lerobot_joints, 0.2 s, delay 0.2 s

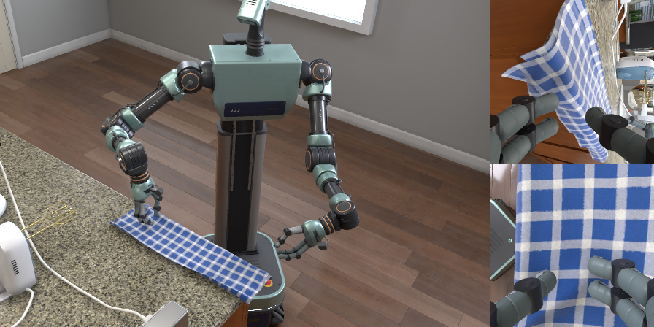R joints 7 55 110 68 -99 58, 447 -392 964, 9 20 -98, 78 -62 -5, 26, tips 0 -22 146, 12 21 146, -12 21 147. L joints 36 -3 60 65 -82 91, 638 -1 960, 16 -91 -38, -8 -39 92, 22, tips 0 20 145, 12 -19 146, -12 -19 146. Torso joints 739. Camera 1742 -362 2061, -81 17 -56, 17 98 6
{"right_j1.pos": 7.3, "right_j2.pos": 55.2, "right_j3.pos": 109.8, "right_j4.pos": 68.2, "right_j5.pos": -99.4, "right_j6.pos": 58.2, "right_grip.pos": 21, "right_thumb_x.pos": 0.0, "right_thumb_y.pos": -22.1, "right_thumb_z.pos": 145.6, "right_index_x.pos": 11.5, "right_index_y.pos": 20.9, "right_index_z.pos": 146.4, "right_middle_x.pos": -11.5, "right_middle_y.pos": 21.3, "right_middle_z.pos": 147.0, "left_j1.pos": 36.0, "left_j2.pos": -2.6, "left_j3.pos": 59.9, "left_j4.pos": 64.7, "left_j5.pos": -82.1, "left_j6.pos": 91.4, "left_grip.pos": 17, "left_thumb_x.pos": 0.0, "left_thumb_y.pos": 19.8, "left_thumb_z.pos": 145.1, "left_index_x.pos": 11.5, "left_index_y.pos": -19.2, "left_index_z.pos": 146.5, "left_middle_x.pos": -11.5, "left_middle_y.pos": -19.0, "left_middle_z.pos": 146.3, "t1.pos": 738.7}

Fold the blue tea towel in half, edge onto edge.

{"right_j1.pos": 12.1, "right_j2.pos": 39.4, "right_j3.pos": 110.5, "right_j4.pos": 44.3, "right_j5.pos": -111.0, "right_j6.pos": 57.2, "right_grip.pos": 21, "right_thumb_x.pos": 0.0, "right_thumb_y.pos": -22.3, "right_thumb_z.pos": 145.9, "right_index_x.pos": 11.5, "right_index_y.pos": 20.3, "right_index_z.pos": 147.1, "right_middle_x.pos": -11.5, "right_middle_y.pos": 21.6, "right_middle_z.pos": 147.0, "left_j1.pos": 36.0, "left_j2.pos": -2.7, "left_j3.pos": 60.1, "left_j4.pos": 64.6, "left_j5.pos": -82.1, "left_j6.pos": 91.5, "left_grip.pos": 18, "left_thumb_x.pos": 0.0, "left_thumb_y.pos": 19.7, "left_thumb_z.pos": 145.2, "left_index_x.pos": 11.5, "left_index_y.pos": -19.3, "left_index_z.pos": 146.4, "left_middle_x.pos": -11.5, "left_middle_y.pos": -19.1, "left_middle_z.pos": 146.3, "t1.pos": 738.8}
